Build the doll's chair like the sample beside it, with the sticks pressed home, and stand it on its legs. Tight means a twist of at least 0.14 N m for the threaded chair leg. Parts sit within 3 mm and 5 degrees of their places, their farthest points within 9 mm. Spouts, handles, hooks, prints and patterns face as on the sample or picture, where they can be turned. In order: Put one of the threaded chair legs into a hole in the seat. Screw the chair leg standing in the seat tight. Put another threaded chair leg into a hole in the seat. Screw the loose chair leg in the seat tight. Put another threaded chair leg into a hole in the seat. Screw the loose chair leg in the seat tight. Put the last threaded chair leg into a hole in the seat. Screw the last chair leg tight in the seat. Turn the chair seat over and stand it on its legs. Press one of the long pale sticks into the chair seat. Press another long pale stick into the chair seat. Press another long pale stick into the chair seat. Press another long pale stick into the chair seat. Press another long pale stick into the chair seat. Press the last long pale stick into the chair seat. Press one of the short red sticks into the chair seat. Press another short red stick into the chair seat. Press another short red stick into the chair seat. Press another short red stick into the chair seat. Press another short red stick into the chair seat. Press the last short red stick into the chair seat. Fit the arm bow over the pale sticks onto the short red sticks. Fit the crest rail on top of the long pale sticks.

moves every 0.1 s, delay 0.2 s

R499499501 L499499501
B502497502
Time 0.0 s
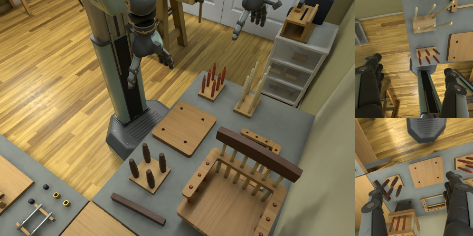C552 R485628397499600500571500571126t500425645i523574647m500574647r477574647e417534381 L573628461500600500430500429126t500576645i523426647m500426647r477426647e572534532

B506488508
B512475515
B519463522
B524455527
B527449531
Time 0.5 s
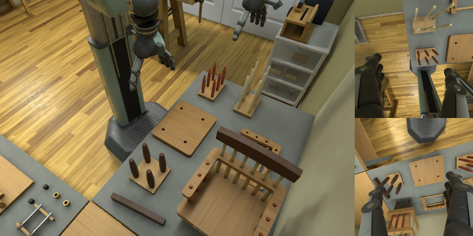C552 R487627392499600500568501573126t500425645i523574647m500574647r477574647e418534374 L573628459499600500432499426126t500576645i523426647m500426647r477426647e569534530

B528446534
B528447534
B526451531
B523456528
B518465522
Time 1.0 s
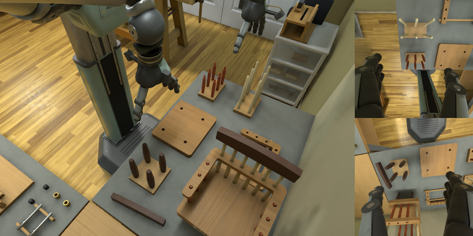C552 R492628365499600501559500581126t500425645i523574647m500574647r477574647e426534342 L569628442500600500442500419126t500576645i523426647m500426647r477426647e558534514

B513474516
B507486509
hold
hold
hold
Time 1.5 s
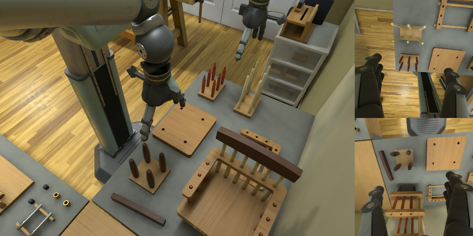C552 R496628352499600501554500584126t500425645i523574647m500574647r477574647e433534323 L569628434499600501447500415126t500576645i523426647m500426647r477426647e552534505

hold
hold
hold
hold
hold
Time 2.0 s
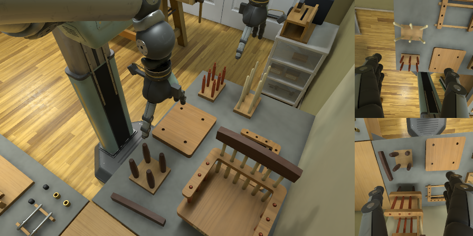C552 R497628354499600500554500584126t500425645i523574647m500574647r477574647e433534323 L569628435499600500447500415126t500576645i523426647m500426647r477426647e552534505

hold
hold
Ri500502499r500502499
Ri500510496r500510496
Ri500517491r500517491
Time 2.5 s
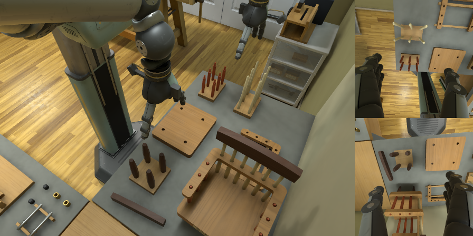C552 R497628354499600500554500584126t500425645i523574647m500574647r477574647e433534323 L569628436499600500447500415126t500576645i523426647m500426647r477426647e552534505

Ri500515492r500515492
Ri500516490r500516490
Ri500515489r500515489
Ri500510492r500510492
hold
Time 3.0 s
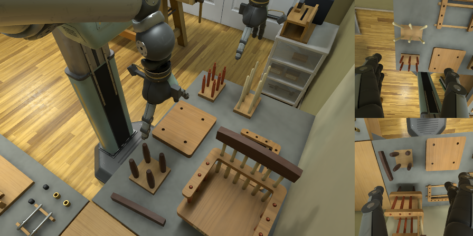C552 R497628353499600500554500584126t500424645i523593637m500574647r477593637e433534323 L569628435499600500447500415126t500576645i523426647m500426647r477426647e552534505

hold
R497503499500495500500t500504500m500497500
R494507498500489500500t500507500m500493500
R489513497500480500500t500509500m500491500
R486517495500473500500t500510500m500490500
R484520494500468499500t500509500m500490500
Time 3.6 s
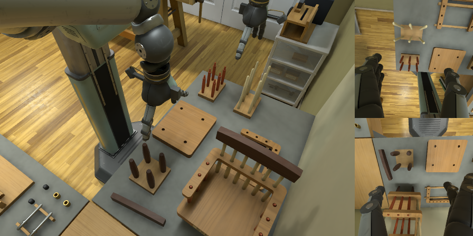C552 R496629353499600500549500587126t500427645i523601631m500571647r477601631e433535322 L569628435499600500447500415126t500576645i523426647m500426647r477426647e552534505

R483521494500466499500t500508499m500490499e491509494
R483522494500466500500t500506499m500489499e493510494
R483522494500465500500t500506500m500489500e491520489
R483522493500465500500t500507500m500489500e490523488
R483522493499466500500t500508500m500489500e490517491
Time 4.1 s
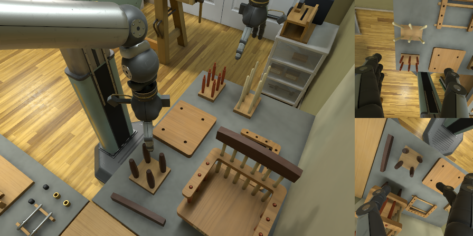C552 R489640350500600500496500600097t500440645i523601631m500555647r477601631e428540318 L569628435499600500447500415126t500576645i523426647m500426647r477426647e552534505

R483522494499466500500t500509500m500489500e489519491
R483521494500465500500t500509500m500489500e487523491
R483522494500465500500t500509500m500488500
R483522494500466499500t500509500m500488500e486520494
R484521494499467500500t500509500m500495500e486522493
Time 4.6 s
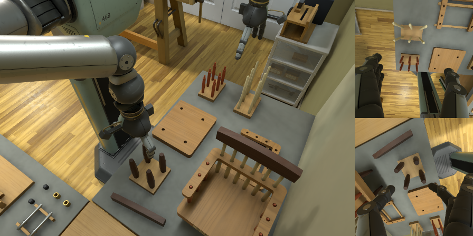C552 R479653345500600501430499572068t500451645i523601631m500537646r477601631e421552313 L569628435499600500447500415126t500576645i523426647m500426647r477426647e552534505

R485519494499470500500t500509500m500495500
R488514496500477500500t500510500
R493508498500485500500t500511499
R496503500499493500500t500503499m500495499
Rt500513496i500499500m500479493r500499500
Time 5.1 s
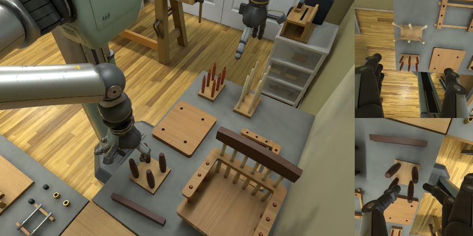C552 R472664342500600500403500526047t500462645i523601631m500527647r477601631e413562310 L569628435499600500447500415126t500576645i523426647m500426647r477426647e552534505

R500499501500500500500t500502500i500502498m500501500r500502498
R500499501t500501501m500505502
R500500501t500500501i500503498m500511503r500503498
R499503501i500504496r500504496
R499507501t500502500i500503497r500503497
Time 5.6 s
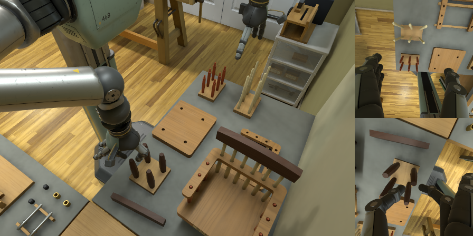C552 R470665342500600500401500517030t500472644i523599632m500520645r477599632e413562310 L569628435499600500447500415126t500576645i523426647m500426647r477426647e552534505

R500514502e503513497
R500519502e505517497
R499521502500501500500e504517497
R499521502m500499500e505517498
R499516502t500504500m500495500e505512499
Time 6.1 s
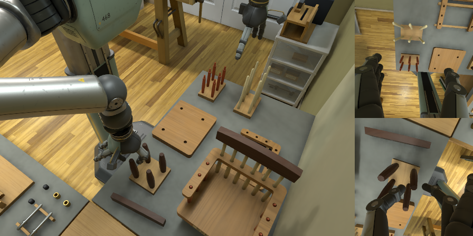C552 R471671342500600500401500517034t500473645i523603629m500525646r477603629e414567309 L569628435499600500447500415126t500576645i523426647m500426647r477426647e552534505

R500510501t500508500m500492500e503506499
R500504501500501499500t500510500m500489500
Rm500493500
Rt500508498i500498502m500487496r500498502
Rt500518491i500494505m500471484r500494505
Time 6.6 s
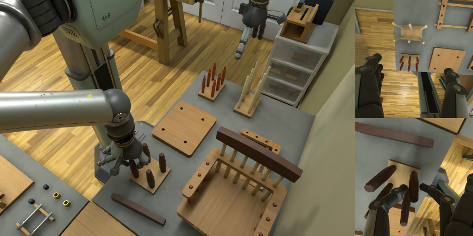C552 R471679342500600501402500518021t500479645i523603629m500518647r477603629e415573309 L569628435499600500447500415126t500576645i523426647m500426647r477426647e552534505

Rt500529484m500457470
Rt500530483i500494505m500457469r500494505
Rt500530483i500494505m500456469r500494505
R499498501i500493505r500493505
Ri500493505r500493505
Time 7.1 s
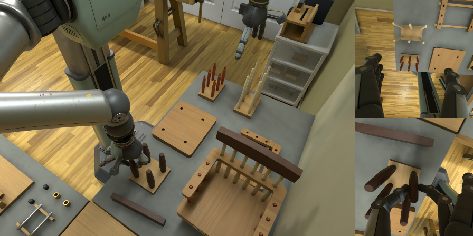C552 R471679342500600501402500518014t500483644i523597634m500515646r477597634e415573309 L569628435499600500447500415126t500576645i523426647m500426647r477426647e552534505

Ri500493504r500493504
Ri500493504r500493504
hold
Ri500494503r500494503
hold
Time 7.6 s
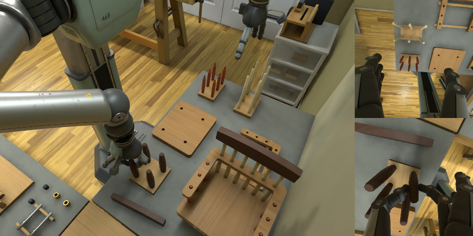C552 R471679342500600501402500518014t500483644i523587640m500515646r477587640e415573309 L569628435499600500447500415126t500576645i523426647m500426647r477426647e552534505

R499497501i500495502r500495502
R499494501
R500488501
R500479501
R499468501
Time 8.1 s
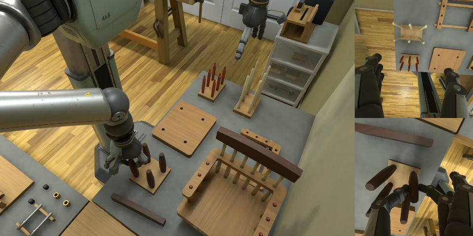C552 R470678342500600501402500518014t500483644i523580644m500515646r477580644e415572309 L569628435499600500447500415126t500576645i523426647m500426647r477426647e552534505

R499459501
R500454501
R500452502e494477504
R500451502e494469506
R500451501e495464509
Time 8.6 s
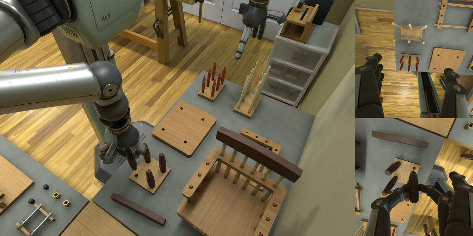C552 R471662342501600501402501518014t500483644i523579645m500515646r477579645e409566310 L569628435499600500447500415126t500576645i523426647m500426647r477426647e552534505

R504457505500495501500e502468508
R511470513500486501500e515470508
R521487523500475500500e531470509
R533503533500464500500e552475510
R540515540500456500500
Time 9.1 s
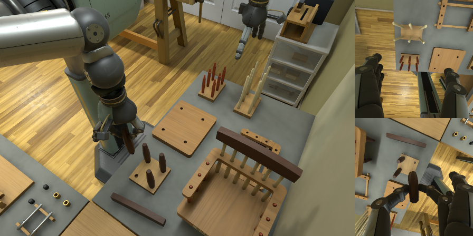C552 R472638344500600500401500512014t500483644i523579645m500515646r477579645e409549314 L569628435499600500447500415126t500576645i523426647m500426647r477426647e552534505

R543521544500452500500
R543522546500451500500
R542521545501451499500
R542522545501450499500
R542522544501451499500
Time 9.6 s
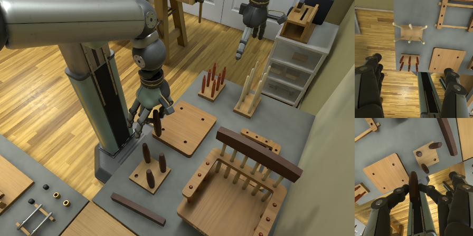C552 R494644365499600500425499434014t500483644i523579645m500515646r477579645e444541322 L569628435499600500447500415126t500576645i523426647m500426647r477426647e552534504

R541521543500452499500
R543522544500451498500
R542521543501452498500e545509545
R538520540501454499500
R531516533500462499500
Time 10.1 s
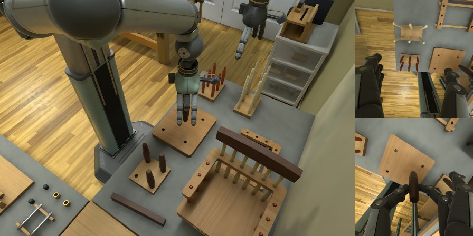C552 R515655387499600499500499400014t500483644i523579645m500515646r477579645e476546342 L569628435499600500447500415126t500576645i523426647m500426647r477426647e552534505

R521510523500474499500
R511505511500485499500
R503502503
R499500500
hold
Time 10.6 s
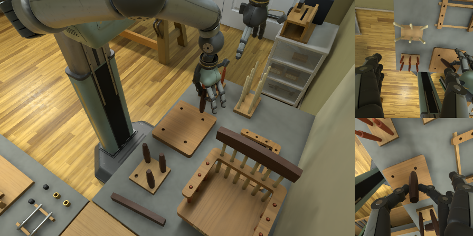C552 R532664405499600499565500424014t500483644i523579645m500515646r477579645e490549361 L569628436499600500447500415126t500576645i523426647m500426647r477426647e552534505

hold
hold
hold
R498499499
hold
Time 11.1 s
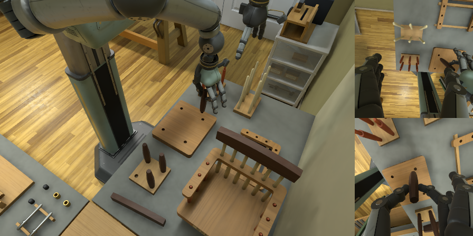C552 R533664405499600500566500424014t500483644i523579645m500515646r477579645e490550361 L569628436499600500447500415126t500576645i523426647m500426647r477426647e552534505

hold
hold
hold
R500506499
R501513498499500499500
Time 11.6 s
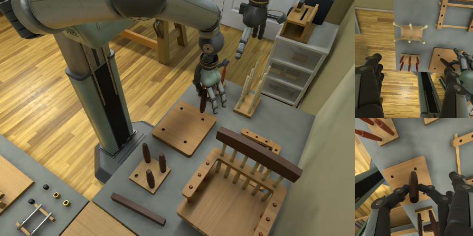C552 R533664405499600500565500424014t500483644i523579645m500515646r477579645e490550361 L569628436499600500447500415126t500576645i523426647m500426647r477426647e552534505

R502515497
R502514497499500499500
R500511498
R499507499
R498505500500500499500
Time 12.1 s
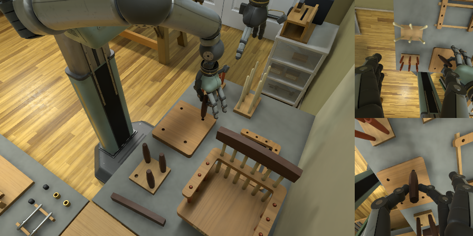C552 R534672404500600498566499424014t500483644i523579645m500515646r477579645e492554362 L569628436499600500447500415126t500576645i523426647m500426647r477426647e552534505

R498505500
R498505500
R499505500
hold
hold
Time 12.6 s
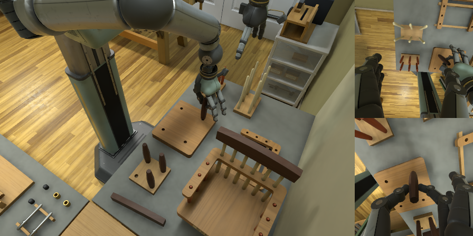C552 R534675404501600498566498424014t500483644i523579645m500515646r477579645e493556363 L569628436499600500447500415126t500576645i523426647m500426647r477426647e552534505

hold
hold
R499500499500522500500
R499501499500544500500
R498501499501552500500
R498501499501553500500
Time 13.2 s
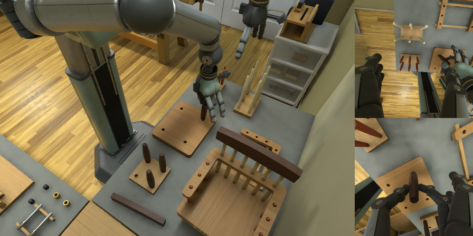C552 R534675404501600498547498412014t500483643i523579645m500515646r477579645e493558362 L569628436499600500447500415126t500576645i523426647m500426647r477426647e552534505

R499501500500553501500
R499501500500553501500
R499501500500553500500
R498501499500554500500
R498501499501554500500e498515495
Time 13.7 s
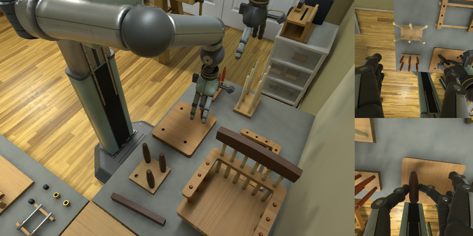C552 R534675404499600498461498408014t500483643i523579645m500515646r477579645e493567357 L569628436499600500447500415126t500576645i523426647m500426647r477426647e552534505

R499501499501553500500
R499501499500552500500e499507497
R499501499500553500500e499505498
R499501499500554500500e499503498
R499501499500554500500e500503499
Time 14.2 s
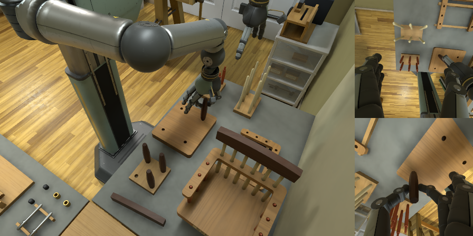C552 R534676404498600500400498492014t500483643i523579645m500515646r477579645e492574354 L569628436499600500447500415126t500576645i523426647m500426647r477426647e552534505

R499501499500552500500e500503497
R499501499501553500500e499502498 Le501500497
R499501499501553500500
R499501499500553500500e499504498
R499501499500553500500e500501500 Le500503498
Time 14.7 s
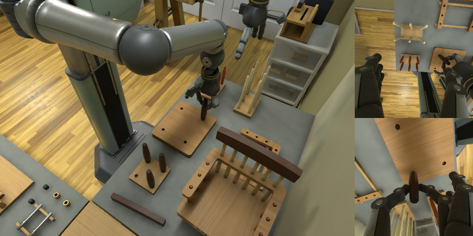C552 R534676404499600502440498580014t500484643i523579645m500515646r477579645e491575353 L569628436499600500447500415126t500576645i523426647m500426647r477426647e552534504

R499501499500552500500e500498501 Le501501499
R499501499500553500500e500502500
R499501499500552500500e500502500 Le501501496
R499501499501552500500e500502500 Le501501498
R499501499501553500500e500499500
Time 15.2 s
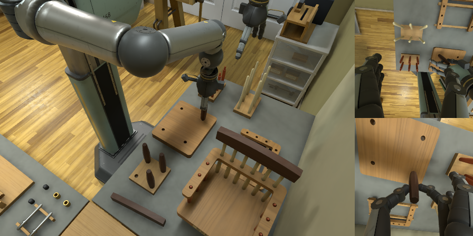C552 R534676404501600501535499594014t500484643i523579645m500515646r477579645e490576352 L569628436499600500447500415126t500576645i523426647m500426647r477426647e552534505

R498501499500553500500e501500501
R498501499500553501500e502500503 Le501501498
R499501499500552501500e502501502
R498501499500548500500t500523489i500499500m500464479r500499500
R498501499500530500500t500508497m500486495
